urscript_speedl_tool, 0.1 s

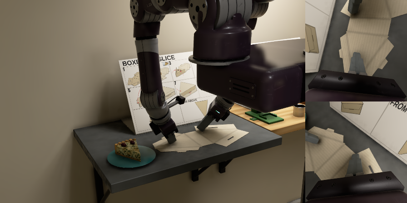R 163 503 1218, -57 79 20, 26 -6 96, 0. L 43 504 1118, 26 85 47, 43 33 -84, 0. Base. Camera 522, -1 31 95, 100 5 0

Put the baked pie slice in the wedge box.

speedl(in_tool([0.000, 0.000, 0.000, 0.00, 0.00, 0.00]), a=5) # right
rq_move(255) # right
speedl(in_tool([-0.015, -0.055, 0.019, -0.18, 0.12, 0.30]), a=5) # left
rq_move(255) # left
set_base([0.000, 0.000, 0.00])
